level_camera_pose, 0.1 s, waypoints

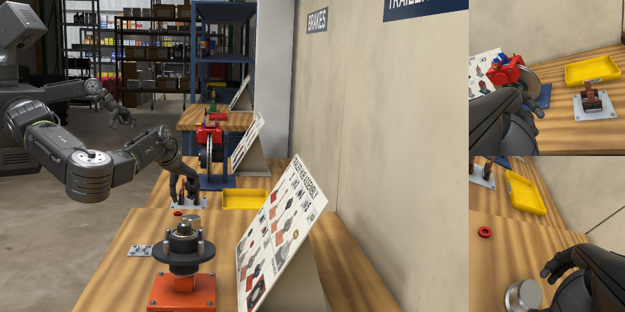R -135 421 1405, -1 100 0, 73 1 68, 40, tips 13 13 104, 20 66 105, 5 66 105, -8 34 56, -18 33 51. L -425 326 1998, 16 94 -30, -89 1 -46, 37, tips 12 -5 95, 13 -73 96, 5 -36 62, -9 -34 55, -18 -33 49. Base. Camera 1368, 1 21 98, 100 -2 0
R466605601499600500573501568040t500500500i500500500m500500500r500500500l500500500 L394582749516594470411501454037t500500500i500500500m500500500r500500500l500500500 B500500500

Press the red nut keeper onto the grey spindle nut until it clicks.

R464609617500600500555500583041t500501500 Lt500499500m500500499
